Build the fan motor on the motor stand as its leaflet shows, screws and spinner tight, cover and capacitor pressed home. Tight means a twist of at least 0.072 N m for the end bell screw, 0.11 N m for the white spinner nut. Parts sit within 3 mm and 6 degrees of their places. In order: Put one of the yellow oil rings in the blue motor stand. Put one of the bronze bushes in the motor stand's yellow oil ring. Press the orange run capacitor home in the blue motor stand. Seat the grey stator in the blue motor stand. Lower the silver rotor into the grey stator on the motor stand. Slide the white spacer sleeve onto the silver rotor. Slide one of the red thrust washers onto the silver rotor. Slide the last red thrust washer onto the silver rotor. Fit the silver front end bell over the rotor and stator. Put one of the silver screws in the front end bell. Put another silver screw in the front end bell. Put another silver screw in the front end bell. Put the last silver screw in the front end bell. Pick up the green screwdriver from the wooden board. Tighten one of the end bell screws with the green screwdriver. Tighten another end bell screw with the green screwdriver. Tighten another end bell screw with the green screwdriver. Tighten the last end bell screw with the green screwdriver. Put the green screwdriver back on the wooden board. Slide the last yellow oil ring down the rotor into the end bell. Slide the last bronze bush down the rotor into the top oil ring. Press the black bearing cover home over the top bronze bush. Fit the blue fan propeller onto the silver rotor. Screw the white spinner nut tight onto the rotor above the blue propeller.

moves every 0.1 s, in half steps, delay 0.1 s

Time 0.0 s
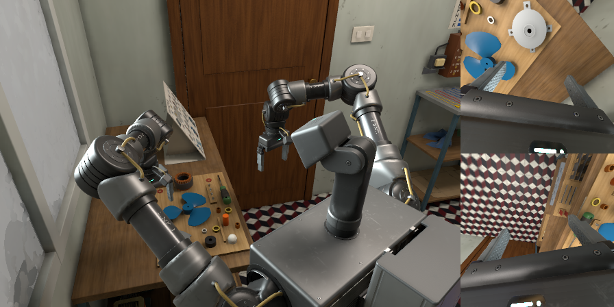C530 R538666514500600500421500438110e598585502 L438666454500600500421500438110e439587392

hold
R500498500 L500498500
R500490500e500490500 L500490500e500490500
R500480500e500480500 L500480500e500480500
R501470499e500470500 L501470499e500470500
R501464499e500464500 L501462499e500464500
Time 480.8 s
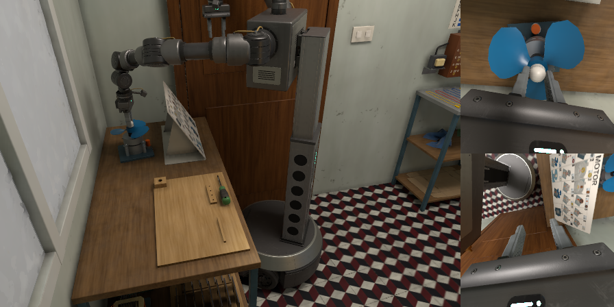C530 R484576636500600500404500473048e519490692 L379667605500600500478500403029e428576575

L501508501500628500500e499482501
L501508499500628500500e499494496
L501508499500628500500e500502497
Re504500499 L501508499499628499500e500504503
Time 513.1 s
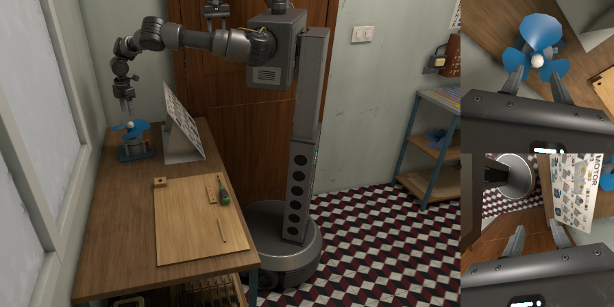C530 R483576636500600500404500473048e520490691 L379650605500600500574500433050e429556573

L500468500
L500486500
hold
L500500500
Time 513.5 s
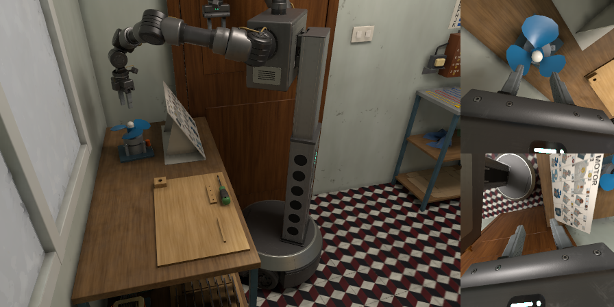C530 R483576636500600500404500473048e520490691 L379644605500600500574500433050e429553573

L500500500
hold
hold
hold
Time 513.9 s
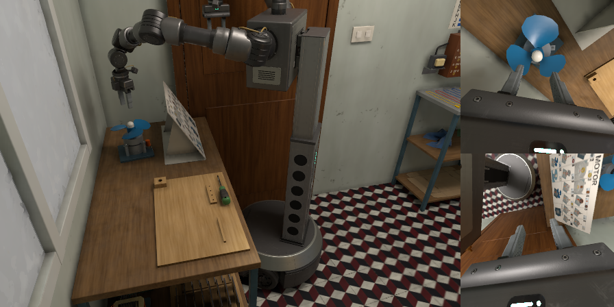C530 R483576636500600500404500473048e520490691 L379644605500600500574500433050e429553573

hold
hold
hold
hold
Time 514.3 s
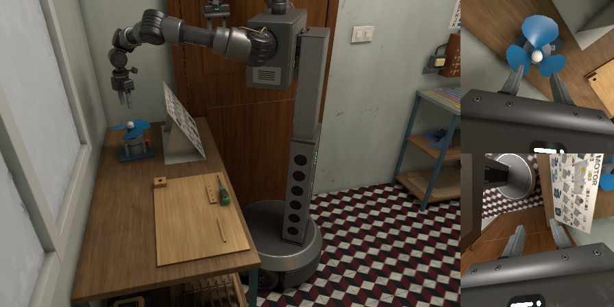C530 R483576636500600500404500473048e520490691 L379644605500600500574500433050e429553573

done
